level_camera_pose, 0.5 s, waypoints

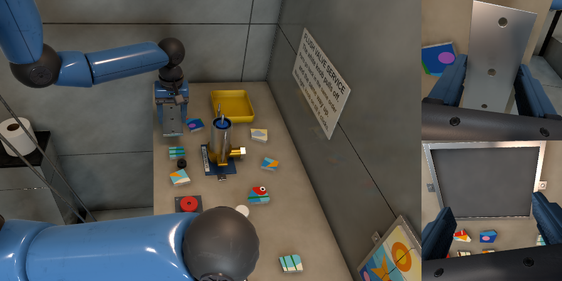R 29 524 165, 0 100 0, -29 0 96, 94. L -78 664 787, 0 100 0, -99 0 -13, 59. Base. Camera 722, 4 69 72, 100 -6 0
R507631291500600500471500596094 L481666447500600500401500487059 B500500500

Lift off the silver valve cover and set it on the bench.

L478677449500600500401500487073
